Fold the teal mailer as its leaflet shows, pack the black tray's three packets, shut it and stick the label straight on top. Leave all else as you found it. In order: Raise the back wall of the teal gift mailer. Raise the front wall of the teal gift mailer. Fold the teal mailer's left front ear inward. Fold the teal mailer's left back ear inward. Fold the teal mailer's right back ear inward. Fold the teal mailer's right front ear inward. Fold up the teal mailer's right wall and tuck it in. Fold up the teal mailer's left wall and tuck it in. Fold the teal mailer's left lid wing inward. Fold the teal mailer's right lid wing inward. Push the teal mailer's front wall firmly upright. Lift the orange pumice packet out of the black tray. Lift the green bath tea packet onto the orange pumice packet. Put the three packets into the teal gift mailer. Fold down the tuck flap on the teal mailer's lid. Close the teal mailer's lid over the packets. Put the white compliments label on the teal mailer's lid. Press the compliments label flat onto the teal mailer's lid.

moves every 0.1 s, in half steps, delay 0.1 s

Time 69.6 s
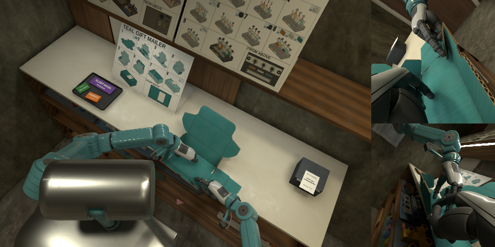C558 R534786346464589529452456576000t533578595i529611621m505540564e564740247 L514781381509597523406501535046t513495624i514413626m506456573e417736371

R536496504508504499500i500498501
R543496497510508499500
R544494483514512498500
R542494473514514498500i500501500
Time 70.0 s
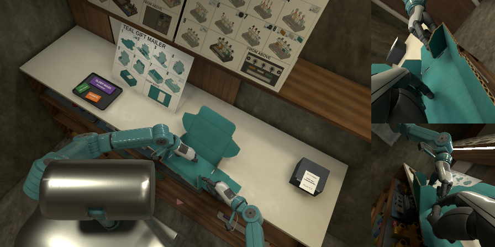C558 R542785346466586537455451574000t533578595i529609622m505540564e564740245 L514781381509597523406501535046t513495624i514413626m506456573e417736371

R536494468514514500500
R525496463510512499500
R510498453506506497500
R492506447509504495500
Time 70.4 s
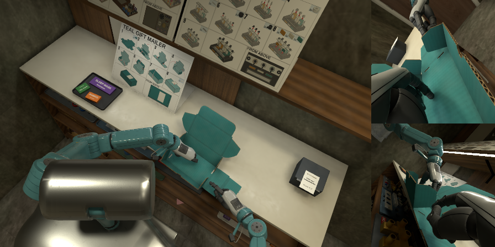C558 R548783339471583547461445574000t533578595i529610622m505540564e561740234 L514781381509597523406501535046t513495624i514413626m506456573e417736371

R481516443517508494500
R472526446525512495500
R467534452530514498500
R474530467526514499500
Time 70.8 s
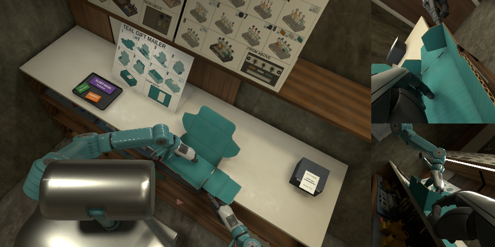C558 R544786327477577560463436568000t533578595i529610622m505540564e551741221 L514781381509597523406501535046t513495624i514413626m506456573e417736371

R486518484
hold
hold
hold
hold
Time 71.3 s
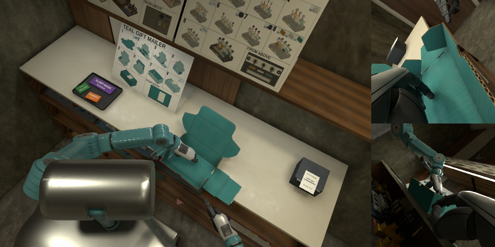C558 R541789324480571568466430563000t533578595i529610622m505540564e537745218 L514781381509597523406501535046t513495624i514413626m506456573e417736371

hold
R502500504
R504502504
hold
hold
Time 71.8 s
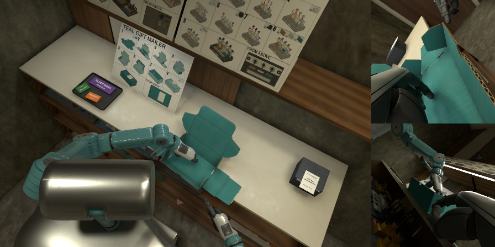C558 R542789325480571567466431564000t533578595i529610622m505540564e538745218 L514781381509597523406501535046t513495624i514413626m506456573e417736371

hold
R469500523495500505500e505502507
R438498543493500511500e504508517
R434498547493500511500e504510521
R447496540493500509500
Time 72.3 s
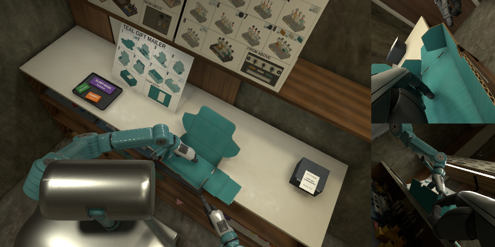C558 R536789329478572566469431565000t533578595i529610622m505540564e538746220 L514781381509597523406501535046t513495624i514413626m506456573e417736371

R461494538
R473490539
R486488535500500502500
R498486530
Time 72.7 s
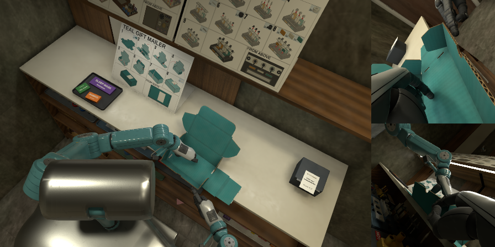C558 R526788337475573563472432568000t533578595i529610622m505540564e540748224 L514781381509597523406501535046t513495624i514413626m506456573e417736371

R509486525
R515484524i500501499
R516490520
R511494513i499502499
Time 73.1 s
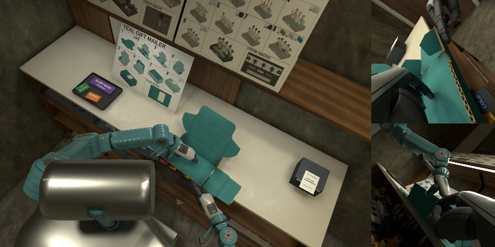C558 R527785342474573563472432568000t533578595i529609622m505540564e543748228 L514781381509597523406501535046t513495624i514413626m506456573e417736371

R505500505i499502499
R500502498
R495506489500502500500i499502499
R494510481
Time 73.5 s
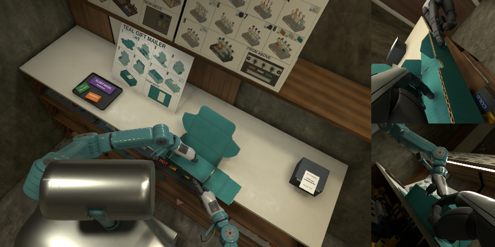C558 R528784343474573563472432568000t533578595i529610621m505540564e544748229 L514781381509597523406501535046t513495624i514413626m506456573e417736371

R501514472i499500500
R510514463500500498500i500499501
R522512450503500494500
R529510443505500489500e483484456
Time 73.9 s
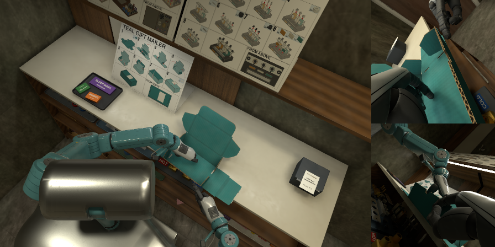C558 R528786338475573564472432568000t533578595i528611621m505540564e541748225 L514781381509597523406501535046t513495624i514413626m506456573e417736371

R532508449505500489500
R533508462505500491500
R543512477
R550514488504498498500
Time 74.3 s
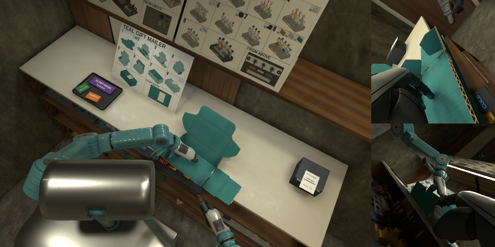C558 R535788327481572567467431565000t533578595i529610622m505540564e537745217 L514781381509597523406501535046t513495624i514413626m506456573e417736371

R537508496
hold
R502502502
hold
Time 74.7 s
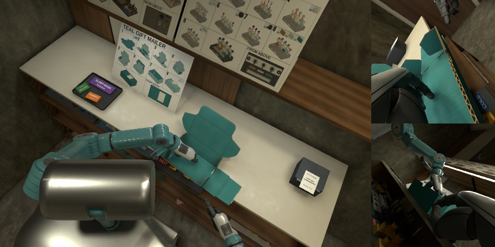C558 R542789325481571568466430563000t533578595i529610622m505540564e538746218 L514781381509597523406501535046t513495624i514413626m506456573e417736371

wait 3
Rt500494507i498499500m500500501
Rt497473523i493498501m500501503
Rt491445531i491497502m501501505
Rt485422522i492497502m501502508
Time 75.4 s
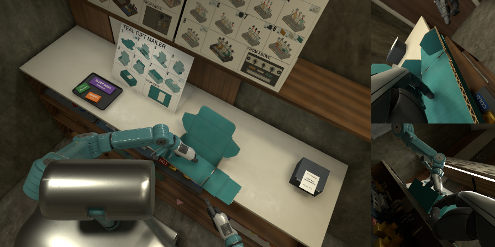C558 R542789325481571568466430563000t533571602i526609622m505540565e538746218 L514781381509597523406501535046t513495624i514413626m506456573e417736371

Rt487440510i493497501
Rt490459498m500502505
Rt495481496i497499500m500502503
Rt497490497
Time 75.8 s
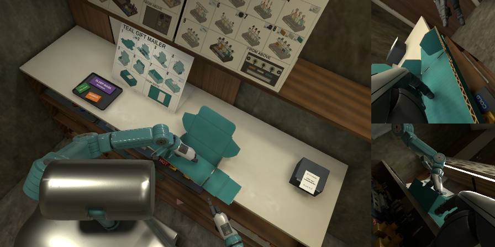C558 R542789325481571568466430563061t518498626i517606624m506542573e538746218 L514781381509597523406501535046t513495624i514413626m506456573e417736371

hold
hold
hold
hold
hold
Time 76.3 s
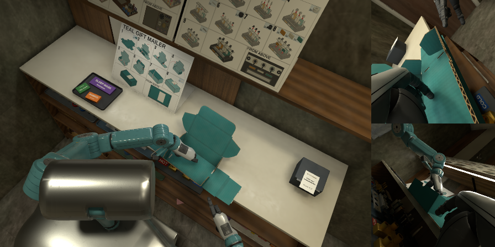C558 R542789325481571568466430563072t515488623i516606624m506544574e538746218 L514781381509597523406501535046t513495624i514413626m506456573e417736371

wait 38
R500504502500502502500t500502501i500498501
R497520510507512505500t500511502i500488502
R494536517515524506500t500517502i500482502
R491544521517528506500t500514501
R495540522515526506500t500510500i500490500
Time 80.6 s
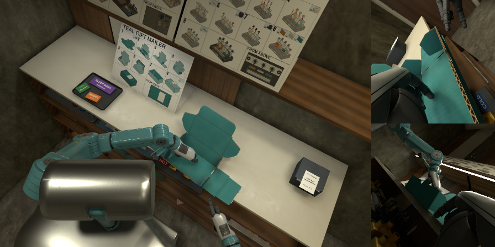C558 R541793327485567573473426562057t515497625i516595626m506544574e530749221 L514781381509597523406501535046t513495624i514413626m506456573e417736371

R501524524511520505500t500508499i500489499
R509510529506514503500t500510500i500489500
R512502532502510500500t500511500i500496500e497508522
R513496530500508500500t500504500i500496500
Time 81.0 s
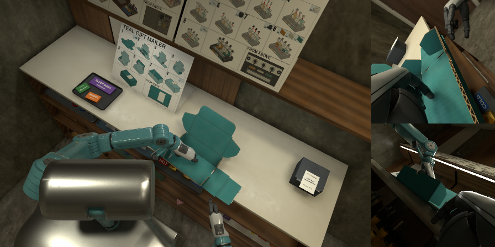C558 R541798332494559580485420558037t515509625i516580625m506544574e519754229 L514781381509597523406501535046t513495624i514413626m506456573e417736371

R511486523t500502500
R506478517t500502500
R507466511500498500500i500497500m500500499
R511452507498494500500t500512498i500489498m500500497
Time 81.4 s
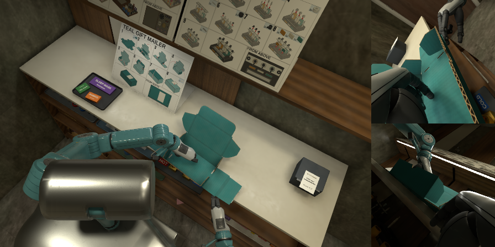C558 R543795337497559580487420558030t515515625i516576625m506544574e520754230 L514781381509597523406501535046t513495624i514413626m506456573e417736371

R519438510496484500500t500501500i499502500m500499500
R523432513494476499500m500500501e597476481
R520434516492472497500i499511501e607470495
R518440522492470497500t500498500i499508501e602470510
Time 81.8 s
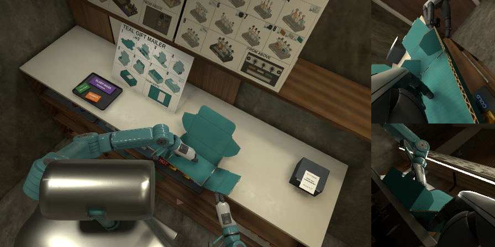C558 R546783339489561578480422559023t515519624i516572625m506543574e532751226 L514781382509597523406501534046t513495624i514412626m506456573e418736371

R513450528494466497500i499506501e593472531
R510458531494464497500i499504500
R508460535494464497500i500502500
R503462539492464497500i500501500
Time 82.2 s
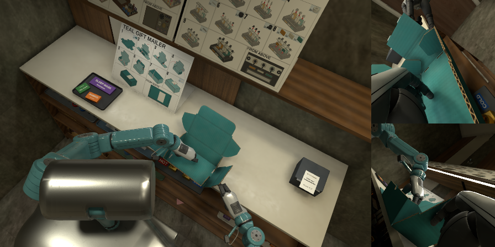C558 R548772343473565571465425556029t515518624i515579626m506544574e552745232 L514781382509597523406501534046t513495624i514412626m506456573e418736371

R499466546495464495500
R492470549495466495500i500500499
R484476546496472498500
R479484540496480498500i500500499
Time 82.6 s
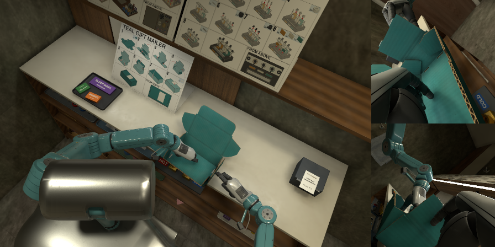C558 R547765352458569559449428548028t515518624i515578626m506544574e563741247 L514781382509597523406501534046t513495624i514412626m506456573e418736371

R472494535496490496500
R466502532495496493500i500500501
R464510530489500487500
R466514528482500478500e519482522
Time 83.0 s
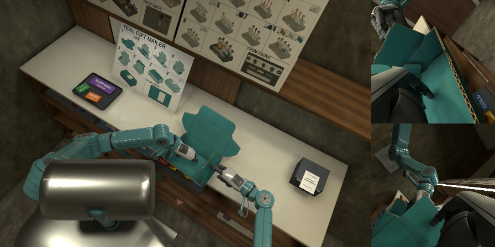C558 R542763359455572553442431544027t515518624i515576625m506544574e564740257 L514781382509597523406501534046t513495624i514412626m506456573e418736371

R475516521479502471500e530472522
R484516516477502471500
R489514511481500476500
R491510509486500482500i500502500
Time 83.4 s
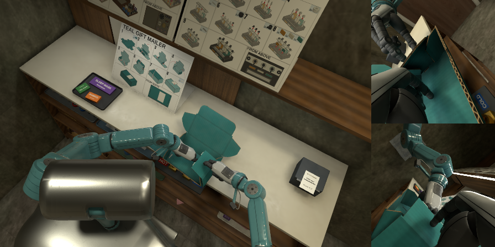C558 R537766363470586542432450553027t515518624i515576625m506544574e569736261 L514781382509597523406501534046t513495624i514412626m506456573e418736371

R495508505491500491500
R500506504
hold
hold
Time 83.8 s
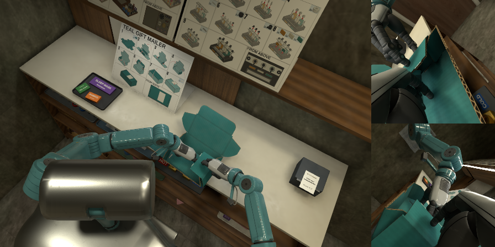C558 R536768363477590536428459556028t515518624i515577625m506544574e571734264 L514781382509597523406501534046t513495624i514412626m506456573e418736371

R509494493509500511500t500498500i500502500
R520486484519500524500
R531484477523500529500
R537486474521500527500
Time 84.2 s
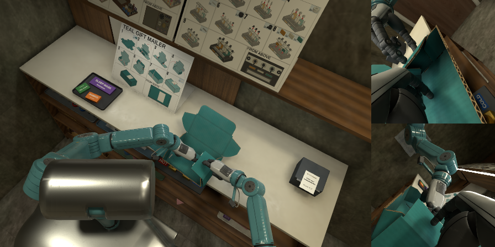C558 R537766362470586542432450553030t515516624i515580625m506544574e570735261 L514781382509597523406500534046t513495624i514412626m506456573e418736371

R546486469519500524500
R548488467517500524500i501499501
R533494478512500516500
Ri500499500
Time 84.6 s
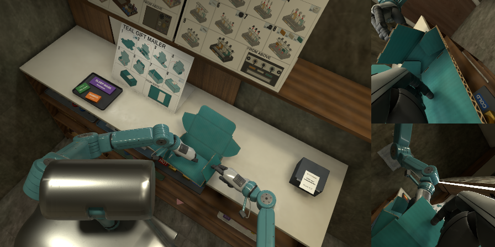C558 R545762356455572553442432545031t515516624i515579626m506544574e567739254 L514781382509597523406501534046t513495624i514412626m506456573e418736371

hold
hold
hold
L496504502t502502500
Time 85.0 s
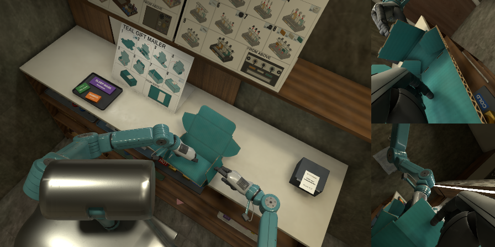C558 R547762355454570554444429543030t515516624i515578626m506544574e566739254 L514781382509597523406501534046t513495624i514412626m506456573e418736371

L496488500t502503500i501497500m500500501
L498468496t501504500i501496500
L496446496t500504500
L491430495496498500500
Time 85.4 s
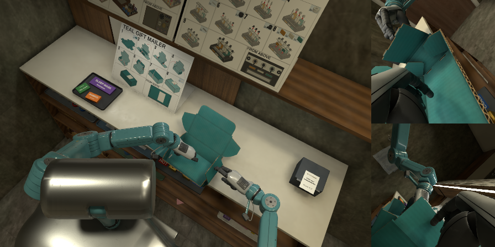C558 R547762355454570554444429543030t515516624i515578626m506544574e566739254 L513777381508597523406500534050t515498624i515409626m506456574e417736372

R500500500 L486420498492494497500
L481436506485488494500
L476462513475484493500
L476484519471482492500
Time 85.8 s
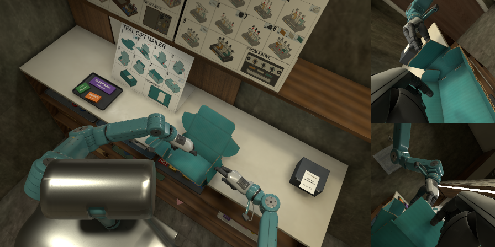C558 R547762355454570554444429543030t515516624i515578626m506544574e566739254 L510763381510598516404505529053t515500624i515407625m506456574e415732375

L477494521469480492500
L477498521469478490500
L475498521469478490500
L475498521469478490500
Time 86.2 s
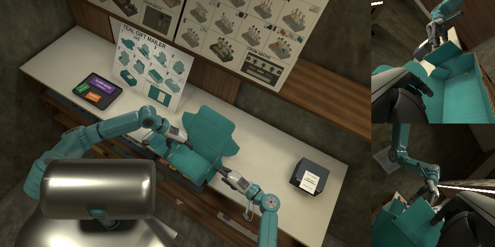C558 R547762355454570554444429543030t515516624i515578626m506544574e566739253 L505761385515599495402516512053t515500624i515407625m506456574e408732374

L475498521469478492500
L476500519471480492500
L476500519471480491500
L478500519469480490500
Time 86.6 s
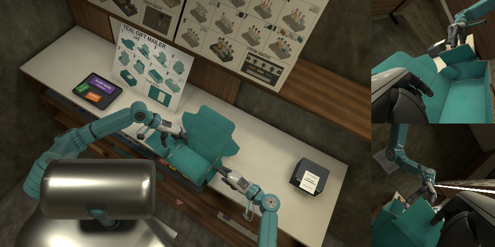C558 R547762355454570554444429543030t515516624i515578626m506544574e566739253 L501760388524594477403522492053t515500624i515407625m506456574e402734372

L478500519469480490500
L480504518471478492500
L480508516471478492500
L484510516471480491500
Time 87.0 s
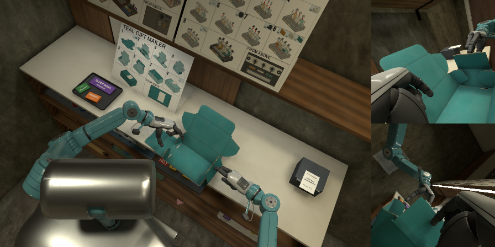C558 R547762355454570554444429543030t515516624i515578626m506544574e566739253 L496760391534585461407525472053t515500624i515407625m506456574e397735369

L486512514471480491500
L488516513469480490500
L491518511469478490500
L493520509471478492500
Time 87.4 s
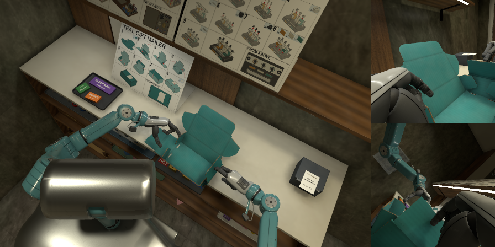C558 R547762355454570554444429543030t515516624i515578626m506544574e566739253 L494762394547572449414523454053t515500624i515407625m506456574e395738365

L495522507471480492500
L495524507469480490500
L495524509469478490500
L495522509469478490500
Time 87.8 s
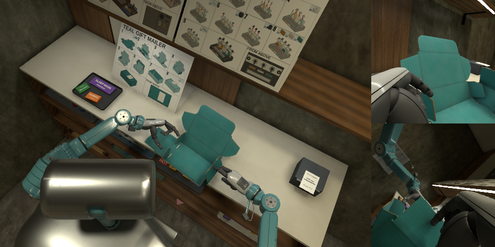C558 R547762355454570554444429543030t515516624i515578626m506544574e566739253 L493766395559557443424515437053t515500624i515407625m506456574e394742360

L495524507471480491500
L495526505471480492500
L498532504473480493500
L506546497481486494500
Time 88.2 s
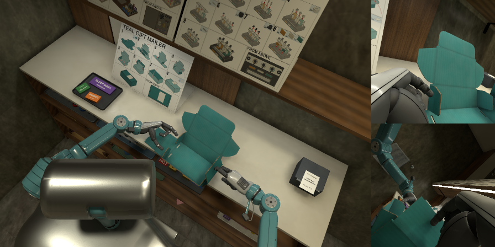C558 R547762355454570554444429543030t515516624i515578626m506544574e566739253 L493771397571540442435504424053t515500624i515407625m506456574e395745355

L513556491488492497500
L513540491
hold
hold
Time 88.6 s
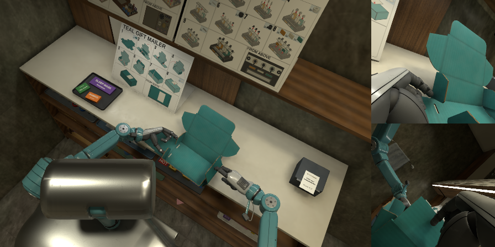C558 R547762355454570554444429543030t515516624i515578626m506544574e566739253 L495779396575534443439500421053t515500624i515407625m506456574e399749351

hold
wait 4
Lt500501500i501497499m500500501
Lt500510499i502487496m499496513
Lt498523494i503477491m498473535
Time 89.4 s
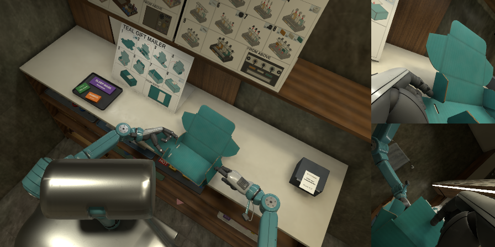C558 R547762355454570554444429543030t515516624i515578626m506544574e566739253 L495779396575534443439500421054t515500624i515406625m506456575e399749351

Lt499529488i505469484m498436538
Lt502526484i505478487m499421521
Lt501517487i503484490m500441503
Lm500471494
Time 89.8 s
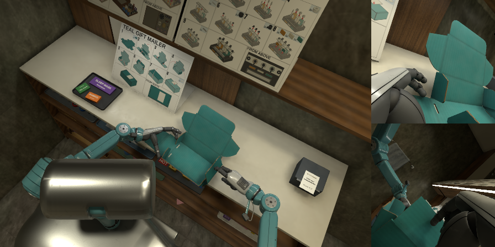C558 R547762355454570554444429543030t515516624i515578626m506544574e566739253 L495779396575534443439500421096t515531612i520375610m504390615e399749351

Lt500503497m500488495
hold
L498480502495500495500
L496444504488500486500t500500499
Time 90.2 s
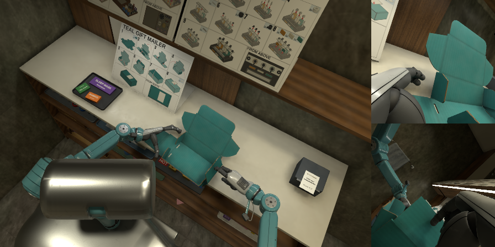C558 R547762355454570554444429543030t515516624i515578626m506544574e566739253 L495779396575534443439500421096t515536607i521370608m504370609e399749351

L497422506481500478500e489494507
L501424506479502475500
L503446506482502480500
L504474502
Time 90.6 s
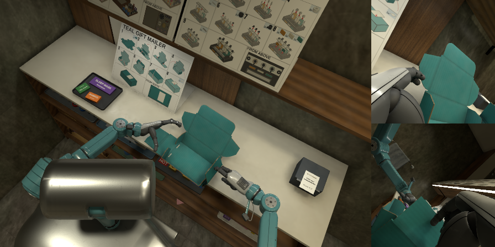C558 R547762355454570554444429543030t515516624i515578626m506544574e566739254 L495764397578515439439498421096t515536606i521370608m504370608e398748352

hold
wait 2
L500500500t500500501i500501501m500501500
Lt500495506i498506506m500520506
Lt501488511i496513511m500555503
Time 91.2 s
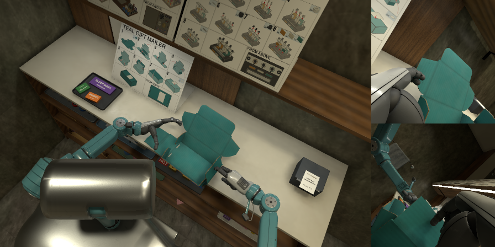C558 R547762355454570554444429543030t515516624i515578626m506544574e566739254 L495762397578512439438498421096t515536607i521371608m504371608e398748352

Lt500481514i495520514m501578478
Lt500482511i496515509m502565462
Lt501486507i498513507m502534466
Lt500493503
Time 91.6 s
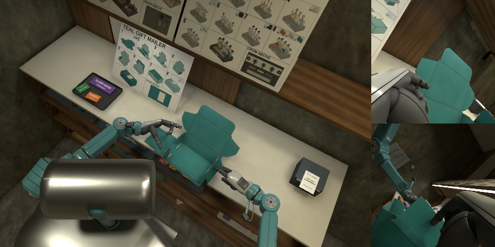C558 R547762355454570554444429543030t515516624i515578626m506544574e566739254 L495762397578512439438498421082t515517621i516389621m505451586e398748352

Lm500502494
Lm500501496
L504504496
L513510489
